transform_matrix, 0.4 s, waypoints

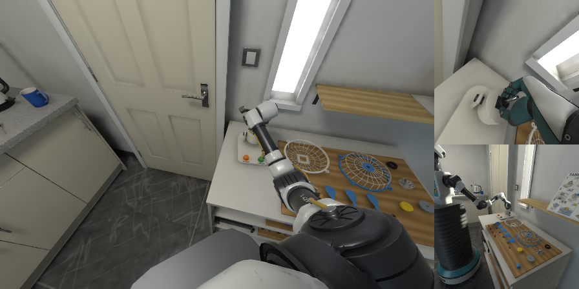R 543 -514 134, 1 -1 -100, 76 -65 2, 20, tips 16 33 123, 25 68 126, 6 68 126, -10 41 57, -22 41 51. Base. Head -26 47. Camera 75 -43 705, 60 -30 -75, -44 -90 0
matrix: 0.649 0.760 0.010 0.543 0.760 -0.649 -0.011 -0.514 -0.002 0.015 -1.000 0.134; gripper: 0.020; thumb: 0.016 0.033 0.123; index: 0.025 0.068 0.126; middle: 0.006 0.068 0.126; ring: -0.010 0.041 0.057; little: -0.022 0.041 0.051
base: 0.000 0.000 0.000
head: -0.455 0.822

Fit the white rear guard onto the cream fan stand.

matrix: 0.649 0.761 0.002 0.539 0.761 -0.649 -0.004 -0.510 -0.002 0.004 -1.000 0.133; gripper: 0.005; thumb: 0.016 0.042 0.121; index: 0.022 0.052 0.121; middle: 0.006 0.054 0.122; ring: -0.011 0.043 0.056; little: -0.021 0.041 0.051
